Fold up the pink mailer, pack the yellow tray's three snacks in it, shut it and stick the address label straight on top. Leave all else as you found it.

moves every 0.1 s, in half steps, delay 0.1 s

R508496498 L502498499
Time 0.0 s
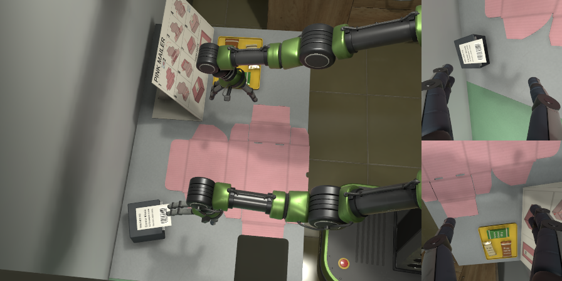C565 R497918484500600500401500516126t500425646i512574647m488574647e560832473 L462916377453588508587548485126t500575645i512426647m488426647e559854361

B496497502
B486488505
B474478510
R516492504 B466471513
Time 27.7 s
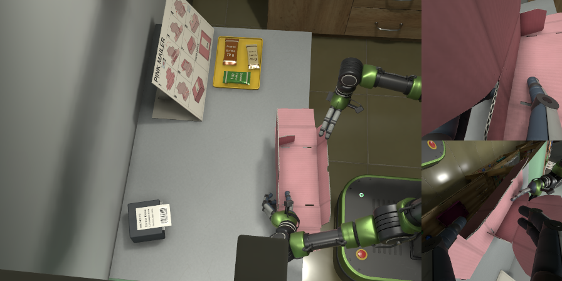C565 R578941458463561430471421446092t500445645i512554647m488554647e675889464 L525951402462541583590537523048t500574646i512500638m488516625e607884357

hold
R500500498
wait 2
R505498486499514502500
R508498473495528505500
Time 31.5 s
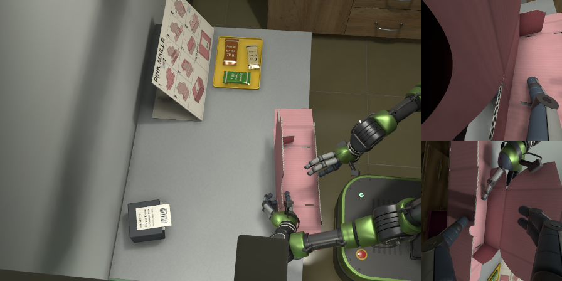C565 R569935422420551467453414480089t500448646i512554647m488554647e677888483 L525951402462541583590537523047t500573646i512500638m488517624e607884357

R548512593505452497500t500497500
R530514587507450494500t500497499
R518514582507450494500t500497499
R513514579506450492500
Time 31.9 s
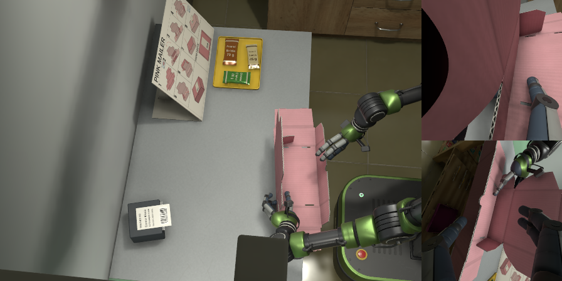C565 R575937436433554448459416466091t500445646i512554647m488554647e689885476 L525951402462541583590537523047t500573646i512500638m488517624e607884357

R509514578508450492500
R507514581508450492500
R501516588508450492500
R498518591508452492500
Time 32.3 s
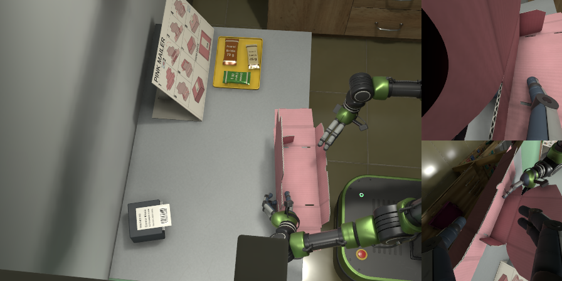C565 R577940449452558434467419452092t500445645i512554647m488554647e683887466 L525951402462541583590537523047t500573646i512500638m488517624e607884357

R494514569506464492500
hold
R499504513
R500502502502498500500
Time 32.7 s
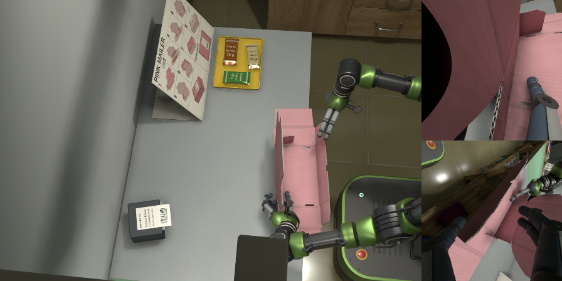C565 R577941458465561429472421446092t500445645i512554647m488554647e674889464 L525951402462541583590537523047t500573646i512500638m488517624e607884357

hold
hold
hold
R473500500500498500500
R445500503500496500500
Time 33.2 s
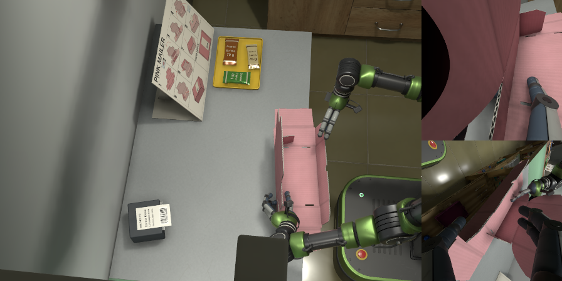C565 R577942458465561429472421445092t500445645i512554647m488554647e674889464 L525951402462541583590537523047t500573646i512500638m488517624e607884357

R422498501
R416500494
R421500480
R427500464
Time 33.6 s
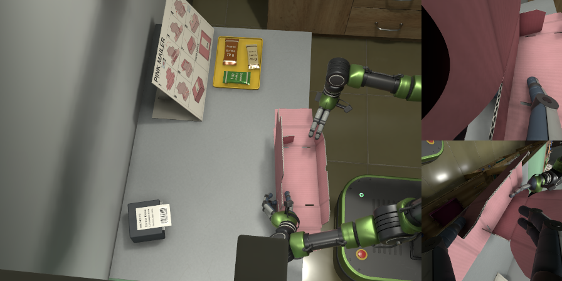C565 R566942458466561429473421445093t500444645i512554647m488554647e662891468 L525951402462541583590537523047t500573646i512500638m488517624e607884357

R442498446
R455498433
R475500422
R489500422
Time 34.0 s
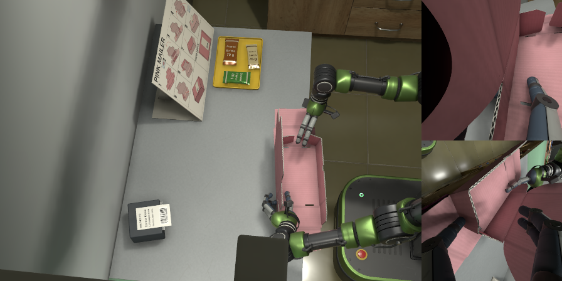C565 R556942450466562429473421445093t500444645i512554647m488554647e656891470 L525951402462541583590537523047t500573646i512500638m488517623e607884357

R500500440
R503498472t500502501
R510498531493496504500
R520496580485494506500
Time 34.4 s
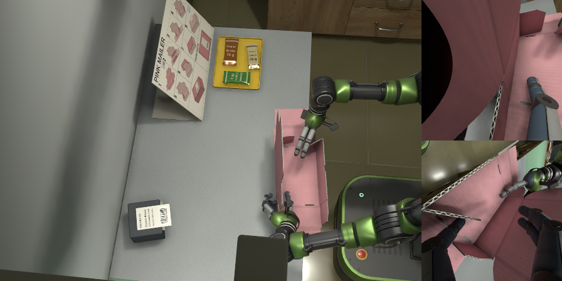C565 R556941442466562429473421444092t500444646i512554647m488554647e656891469 L525951402462541583590537523047t500573646i512500638m488517623e607884357

R540494612474488511500t500501500
R557492616464486513500
R569498598458486514500t500499500
R572506575454490513500
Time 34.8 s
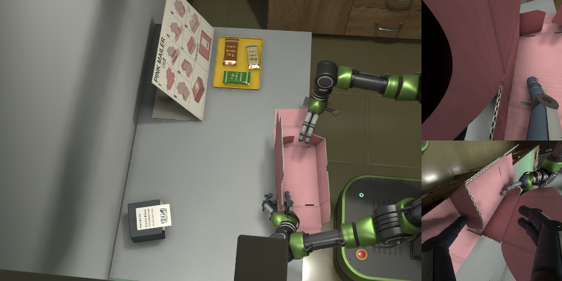C565 R562940458468548419481412456091t500446646i512554647m488554647e658891468 L525951402462541583590537523047t500573646i512500638m488517623e607884357

R572516557451492512500
R564528544451496510500
R541554531457496509500
R513574518463500509500
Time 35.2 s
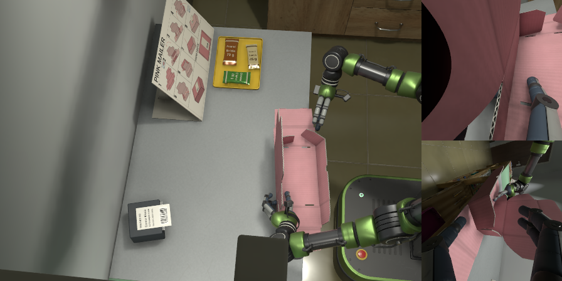C565 R572942467469526408488403477092t500445646i512554647m488554647e658891468 L525951402462541583590537523047t500573646i512500638m488517623e607884357

R475564506478504510500
R451534500490508511500
R446494497500506510500
R456464496500502508500
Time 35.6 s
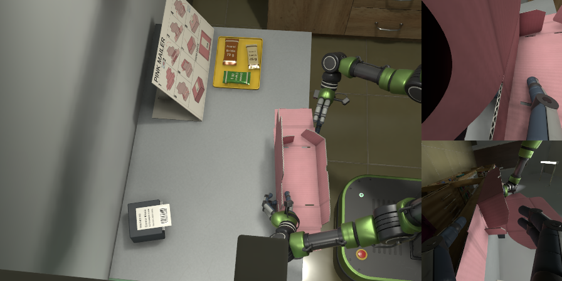C565 R570951469467508406494400494092t500445646i512554647m488554647e649891474 L525951402462541583590537523047t500573646i512500638m488517623e607884357

R470444495495494503500
R481434488486484495500t500500499
R481432480482476486500
R478438470478474477500t500505500 Lm500494505
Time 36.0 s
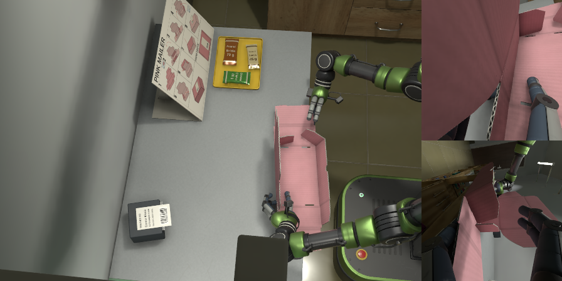C565 R565944468469505405496400496096t500441645i512554647m488554647e647891475 L525951402462541583590537523048t500574646i512500638m488516624e607884357

R479448456477476473500t500506501 Lm500491508
R483458447479482472500t500507501 Lm500488510
R489472455485488479500t500507501 Lm500491507
R495486470t500507501 Lm500498501
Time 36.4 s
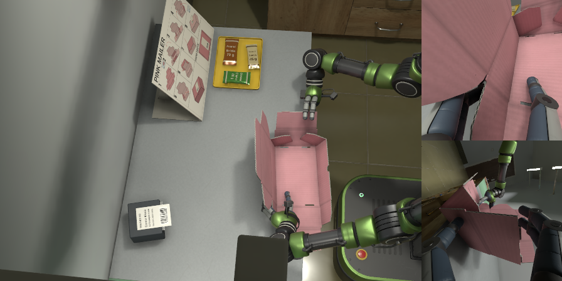C565 R562935462482496402480402507094t500442645i512554647m488554647e639889479 L525951402462541583590536523053t500573647i512499638m488506633e608884357

Rt500506501 Lm500505496
hold
hold
Rt500502500 L510526498491500513500
